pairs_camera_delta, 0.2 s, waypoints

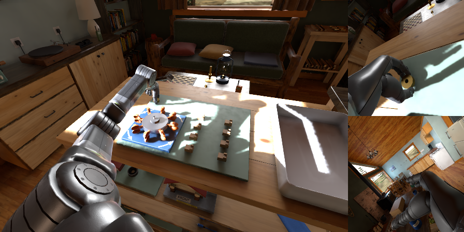R 490 12 -151, 73 -39 56, 67 24 -70, 96, tips 15 -12 123, 21 106 124, 4 106 125, -13 107 122, -28 104 102. L -97 -87 901, 4 77 64, 3 64 -77, 28, tips 15 -25 124, 24 -68 125, 6 -68 125, -10 -40 63, -21 -39 57. Base. Head 49 38. Camera 534, -4 -77 -64

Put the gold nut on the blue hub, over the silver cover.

R: position x=+0 y=+0 z=+0 rotation rx=+0.1 ry=+0.0 rz=+0.0 | L: position x=-1 y=-19 z=-16 rotation rx=+0.1 ry=+0.0 rz=+0.0 grip=-15 thumb thumb_x=+1 thumb_y=-16 thumb_z=-4 index index_x=-1 index_y=+9 index_z=-2 middle middle_x=+0 middle_y=+8 middle_z=-2 ring ring_x=+0 ring_y=+0 ring_z=-3 little little_x=+1 little_y=+0 little_z=-2 | head pan=-0.1 tilt=+0.0
